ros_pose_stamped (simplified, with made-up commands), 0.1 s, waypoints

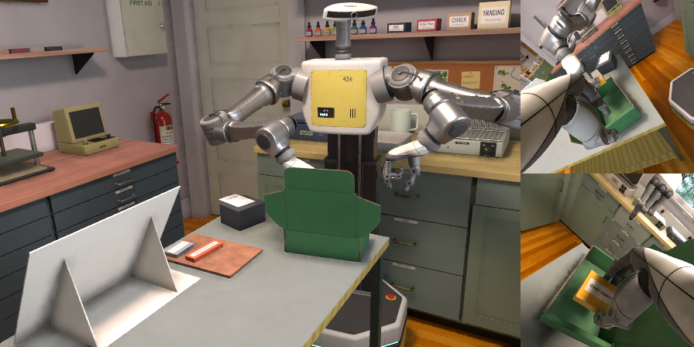R 597 44 138, 0 -1 -100, -4 100 0, 53, tips 13 14 134, 25 83 135, 7 83 135, -11 83 131. L 560 296 205, 0 -9 -100, 3 100 -9, 15, tips 15 -29 134, 16 -73 136, 7 -47 80, -11 -43 71. Base. Camera 1818 476 637, -86 -42 -30, -42 91 -5
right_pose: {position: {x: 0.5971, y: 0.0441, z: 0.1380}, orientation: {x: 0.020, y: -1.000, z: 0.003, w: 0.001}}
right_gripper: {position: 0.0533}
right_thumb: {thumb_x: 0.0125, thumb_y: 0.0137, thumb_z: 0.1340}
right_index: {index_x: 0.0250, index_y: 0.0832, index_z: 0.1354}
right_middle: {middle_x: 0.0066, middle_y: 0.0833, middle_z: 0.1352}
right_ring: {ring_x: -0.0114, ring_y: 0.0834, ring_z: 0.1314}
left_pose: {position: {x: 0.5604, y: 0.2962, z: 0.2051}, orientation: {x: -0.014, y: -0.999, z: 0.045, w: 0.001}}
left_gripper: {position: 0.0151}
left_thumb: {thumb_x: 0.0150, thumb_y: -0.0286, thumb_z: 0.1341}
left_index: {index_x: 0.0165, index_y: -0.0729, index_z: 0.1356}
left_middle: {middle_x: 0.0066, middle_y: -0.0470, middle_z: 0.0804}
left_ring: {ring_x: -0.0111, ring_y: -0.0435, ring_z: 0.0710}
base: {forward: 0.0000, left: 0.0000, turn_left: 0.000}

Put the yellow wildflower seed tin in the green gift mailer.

right_pose: {position: {x: 0.5976, y: 0.0861, z: 0.1299}, orientation: {x: -0.016, y: -1.000, z: 0.000, w: -0.001}}
right_gripper: {position: 0.0387}
right_thumb: {thumb_x: 0.0132, thumb_y: 0.0290, thumb_z: 0.1320}
right_index: {index_x: 0.0238, index_y: 0.0747, index_z: 0.1343}
right_middle: {middle_x: 0.0065, middle_y: 0.0778, middle_z: 0.1341}
right_ring: {ring_x: -0.0110, ring_y: 0.0819, ring_z: 0.1316}
left_pose: {position: {x: 0.5602, y: 0.2956, z: 0.2056}, orientation: {x: -0.013, y: -0.999, z: 0.049, w: 0.003}}
left_gripper: {position: 0.0152}
left_thumb: {thumb_x: 0.0148, thumb_y: -0.0287, thumb_z: 0.1341}
left_index: {index_x: 0.0160, index_y: -0.0731, index_z: 0.1348}
left_middle: {middle_x: 0.0070, middle_y: -0.0474, middle_z: 0.0806}
left_ring: {ring_x: -0.0111, ring_y: -0.0435, ring_z: 0.0711}
base: {forward: -0.0001, left: -0.0005, turn_left: 0.000}
